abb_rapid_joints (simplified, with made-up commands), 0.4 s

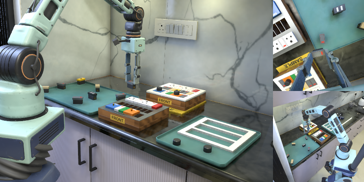R joints 16 34 -13 85 8 61 8, 531 -233 108, 1 0 -100, 62 78 0, 43. Torso joints 333. Base. Camera -719 -489 421, 94 18 -28, 19 -98 3
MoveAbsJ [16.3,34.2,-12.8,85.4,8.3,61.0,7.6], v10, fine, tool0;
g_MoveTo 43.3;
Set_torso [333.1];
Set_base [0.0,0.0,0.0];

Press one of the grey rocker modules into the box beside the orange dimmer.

MoveAbsJ [16.8,23.4,-21.6,101.8,10.3,56.9,26.9], v300, fine, tool0;
g_MoveTo 33.7;
